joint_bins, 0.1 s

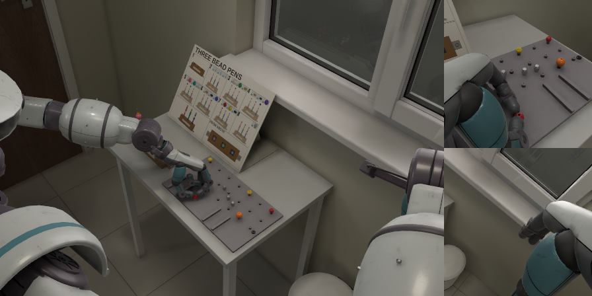R joints 63 103 -20 109 95 -64 16, 594 -582 1175, -1 0 -100, 100 0 -1, 119, tips 21 -14 152, 30 130 154, 6 130 155. L joints 86 47 -83 101 78 -36 30, 677 46 738, -30 -42 -86, -87 48 7, 0, tips 25 -43 133, 27 -72 136, 9 -56 80. Torso joints 418. Base. Camera -16 -640 1823, 57 47 -67, 64 -77 0

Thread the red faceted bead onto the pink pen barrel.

128 128 128 128 128 128 128 255 128 128 128 128 128 128 128 128 128 126 128 129 128 130 130 126 0 128 128 128 128 128 128 128 128 128 128 128 128 128
